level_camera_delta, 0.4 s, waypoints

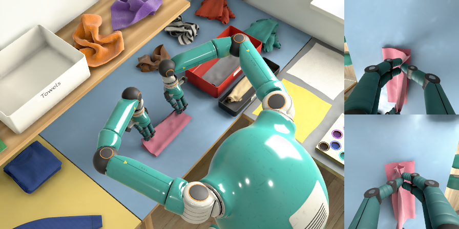R -33 1555 1109, 16 98 -14, 74 -21 -64, 0, tips 0 -6 144, 12 8 146, -12 7 145. L -166 1549 974, 15 98 -12, -74 19 64, 0, tips 0 7 143, 12 -7 145, -12 -8 145. Base. Camera 1614, -3 82 57, 100 4 0

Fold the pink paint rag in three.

R494513505501500500501t500505498i500494497m500494498 L493517506500500500501t500496497i500505498m500505498 B500500500
